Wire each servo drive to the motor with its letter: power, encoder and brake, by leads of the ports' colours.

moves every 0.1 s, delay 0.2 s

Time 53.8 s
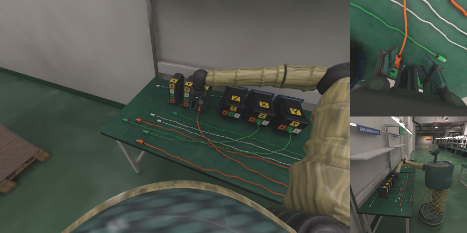C546 R528639404501599516400500509060e632555344 E492547

R472504510500470500500e482504514
R473507510500469500500e481505514
R473510510500469500500e481508514
R475514509500470500500e482510513
R477517509501470501500e483512512
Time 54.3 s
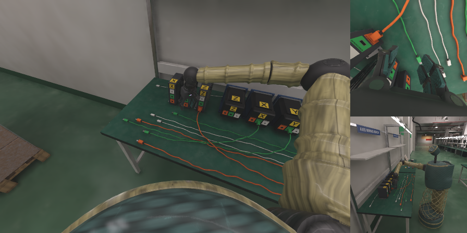C546 R513640409493599513412500452060e621557352 E492547

R478518508501469501500e484513511
R479519507500471500500e484516511
R481518506500479500500e484513510
R486516506501488501500e486508508
R492509503e493505504
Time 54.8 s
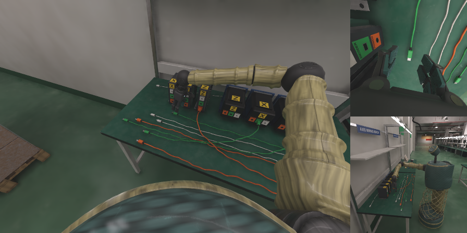C547 R500650414487599507451500413060e612564358 E492547

R498501500500499500500e498501501
R500499499e500500500
Re500500500
hold
hold
